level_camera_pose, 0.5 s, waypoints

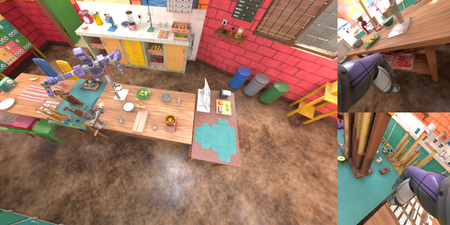R -1754 1416 1020, -1 100 2, 28 2 -96, 14, tips 15 26 125, 15 67 125, 6 43 74, -10 40 66. L -834 1427 1515, 0 100 0, -53 0 85, 14, tips 15 -26 125, 15 -67 125, 6 -43 75, -10 -40 66. Base. Camera 2298, -1 89 46, 100 1 0
R061854505499600502528502404014t500500500i500500500m500500500r500500500 L291857629500600500447500585014t500500500i500500500m500500500r500500500 B500500500

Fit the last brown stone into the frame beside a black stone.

R062854505499600502528502404014i500500501 L292857629500600500447500585015t500500499 B500488499
